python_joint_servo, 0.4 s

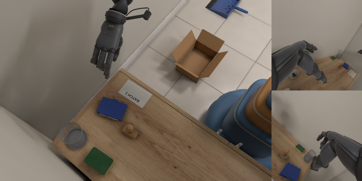R joints 22 69 -9 63 117 -48 -60, 536 -615 277, 41 13 -90, 86 28 43, 53, tips 17 15 108, 29 102 117, 6 69 107, -14 60 100. L joints 42 22 -16 98 67 -70 34, 568 96 382, -8 -80 -59, -98 19 -11, 96, tips 17 13 122, 29 -106 124, 6 -107 125, -18 -107 121. Torso joints 455. Camera 790 -288 972, -31 -27 -91, -62 78 -2
right.servo_j([0.387, 1.196, -0.157, 1.099, 2.036, -0.839, -1.047])
right.gripper.move(0.053)
right.move_thumb(0.017, 0.015, 0.108)
right.move_index(0.029, 0.102, 0.117)
right.move_middle(0.006, 0.069, 0.107)
right.move_ring(-0.014, 0.060, 0.100)
left.servo_j([0.727, 0.376, -0.275, 1.713, 1.162, -1.216, 0.598])
left.gripper.move(0.096)
left.move_thumb(0.017, 0.013, 0.122)
left.move_index(0.029, -0.106, 0.124)
left.move_middle(0.006, -0.107, 0.125)
left.move_ring(-0.018, -0.107, 0.121)
torso.move(0.455)

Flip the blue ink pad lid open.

right.servo_j([0.350, 1.139, -0.003, 1.122, 1.903, -0.903, -0.998])
right.gripper.move(0.065)
right.move_index(0.029, 0.108, 0.117)
right.move_middle(0.006, 0.086, 0.113)
right.move_ring(-0.016, 0.076, 0.107)
left.servo_j([0.732, 0.401, -0.290, 1.742, 1.173, -1.199, 0.617])
torso.move(0.414)
